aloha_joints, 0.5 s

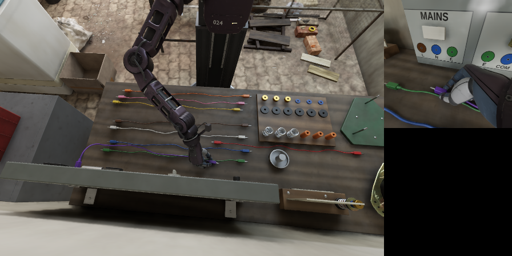R joints 66 32 -92 79 41 -27 92, 611 -23 13, 6 60 -80, 99 -11 0, 2, tips 14 27 105, 14 47 106, 5 37 62, -8 34 55, -18 33 49. Torso joints 686. Base. Camera 750 -63 739, -36 -6 -93, -9 100 -3
[1.157, 0.553, -1.604, 1.379, 0.714, -0.470, 1.602, 0.02, 0.014, 0.027, 0.105, 0.014, 0.047, 0.106, 0.005, 0.037, 0.062, -0.008, 0.034, 0.055, -0.018, 0.033, 0.049, 0.686, 0.000, 0.000, 0.000]

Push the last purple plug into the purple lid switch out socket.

[1.242, 0.586, -1.629, 1.462, 0.761, -0.525, 1.621, 0.00, 0.013, 0.036, 0.102, 0.015, 0.039, 0.104, 0.005, 0.037, 0.057, -0.008, 0.034, 0.051, -0.018, 0.033, 0.046, 0.687, 0.000, 0.000, 0.001]
